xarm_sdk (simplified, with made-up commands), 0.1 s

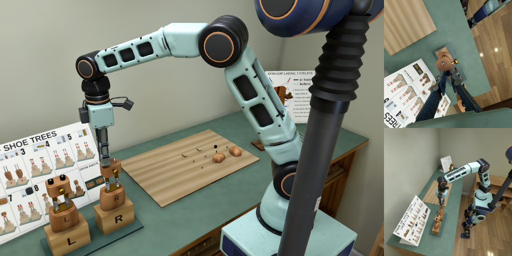R 464 311 289, 0 1 -100, -98 18 0, 14. Base. Camera -309 594 811, 69 -55 -47, -61 -79 3
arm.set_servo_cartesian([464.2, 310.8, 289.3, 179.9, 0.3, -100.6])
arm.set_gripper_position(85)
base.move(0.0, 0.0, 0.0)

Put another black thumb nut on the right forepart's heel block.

arm.set_servo_cartesian([464.7, 310.3, 288.3, 179.5, -0.1, -127.4])
arm.set_gripper_position(1)
